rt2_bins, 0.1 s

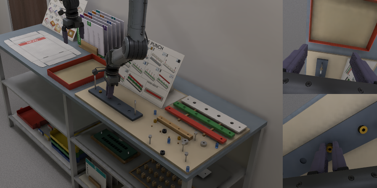R 31 -32 59, -12 5 -99, 33 94 0, 15. L 40 291 266, 0 0 -100, 100 0 0, 94. Base. Camera -1023 -1422 1145, 58 62 -53, 74 -67 2

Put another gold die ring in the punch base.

0 128 128 124 128 128 128 255 128 128 128 128 128 128 0 128 128 128
